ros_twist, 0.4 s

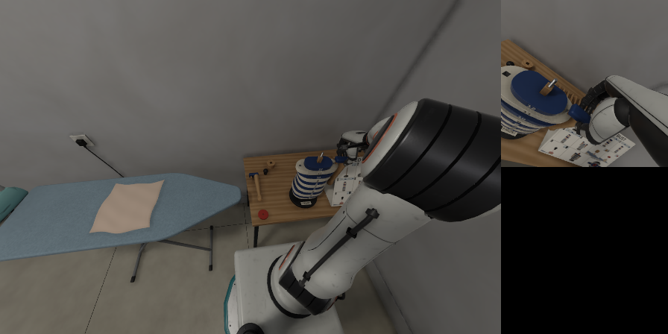R 491 -362 344, -2 -16 -99, 99 -14 0, 26, tips 22 45 175, 33 92 177, 9 92 177, -15 61 80, -31 59 72. Base. Camera 18 145 921, 64 -8 -76, -13 -99 0

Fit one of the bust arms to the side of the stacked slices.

twist: {linear: {x: -0.073, y: 0.007, z: 0.020}, angular: {x: -0.10, y: 0.00, z: -0.58}}
gripper: {position: 0.011}
thumb: {thumb_x: 0.000, thumb_y: 0.000, thumb_z: 0.000}
index: {index_x: 0.000, index_y: 0.000, index_z: 0.000}
middle: {middle_x: 0.000, middle_y: 0.000, middle_z: 0.000}
ring: {ring_x: 0.000, ring_y: 0.000, ring_z: 0.000}
little: {little_x: 0.000, little_y: 0.000, little_z: 0.000}
cmd_vel: {linear: {x: 0.000, y: 0.000}, angular: {z: 0.000}}
